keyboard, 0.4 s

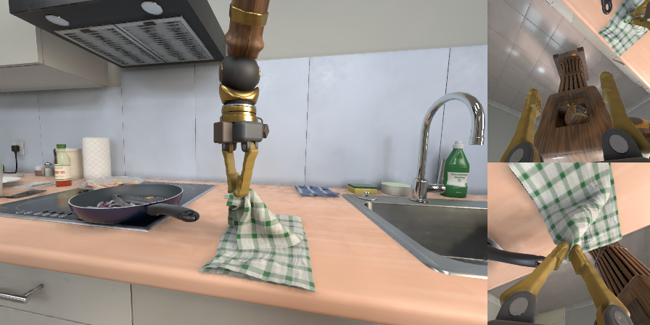R -9 82 363, 0 100 0, 61 0 -79, 3. L -145 -144 143, 0 100 0, 75 1 66, 100. Camera 1098, 0 9 100, 100 -1 0

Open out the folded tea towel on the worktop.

R> d4 r12 w8 z3
